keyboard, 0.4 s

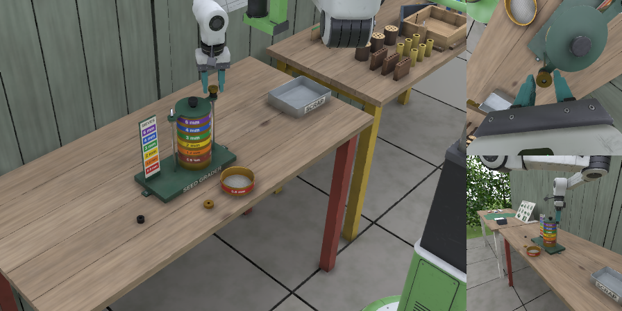R -47 944 1542, 0 100 0, -98 0 -17, 38. Base. Camera 1201, 1 62 79, 100 -1 0

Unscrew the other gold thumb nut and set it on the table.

> f1 e47
